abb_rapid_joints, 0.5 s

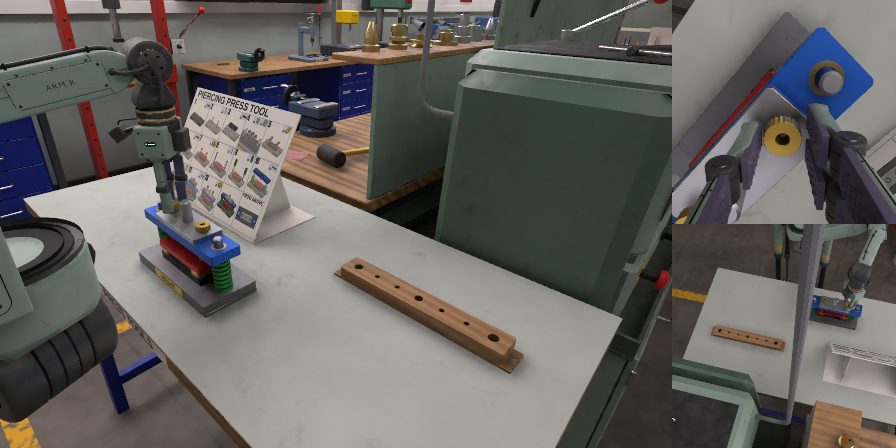R joints -106 110 70 112 -117 -100 37, 516 287 146, 0 0 -100, 75 66 0, 30. Torso joints 610. Base. Camera 198 -429 485, 65 60 -47, 68 -73 2
MoveAbsJ [-106.3,110.3,69.7,112.2,-116.7,-99.7,36.7], vmax, fine, tool0;
g_MoveTo 30.5;
Set_torso [610.2];
Set_base [0.0,0.0,0.0];

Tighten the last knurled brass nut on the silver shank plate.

MoveAbsJ [-106.5,111.0,70.1,112.1,-117.2,-99.1,-26.8], vmax, fine, tool0;
g_MoveTo 31.0;
